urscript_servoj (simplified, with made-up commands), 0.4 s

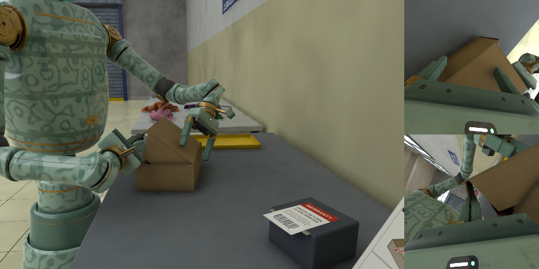R joints 11 18 -10 86 150 -104 -10, 381 -97 146, -7 99 14, 63 15 -76, 2. L joints 52 13 -48 70 101 -95 43, 516 12 94, -8 -59 -81, -34 -74 57, 108. Torso joints 368. Base. Camera 826 -831 353, -31 92 -23, 95 32 0
right: servoj([0.1874, 0.3218, -0.1813, 1.5010, 2.6136, -1.8115, -0.1765])
right: rq_move(249)
left: servoj([0.9053, 0.2355, -0.8330, 1.2303, 1.7557, -1.6529, 0.7479])
left: rq_move(4)
set_torso([0.368])
set_base([0.000, 0.000, 0.0000])

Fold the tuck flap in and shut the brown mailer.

right: servoj([0.1655, 0.5144, -0.1988, 1.6562, 2.6198, -1.7415, 0.1647])
right: rq_move(154)
left: servoj([0.9044, 0.2350, -0.8325, 1.2281, 1.7549, -1.6518, 0.7454])
set_base([0.000, 0.000, 0.0001])
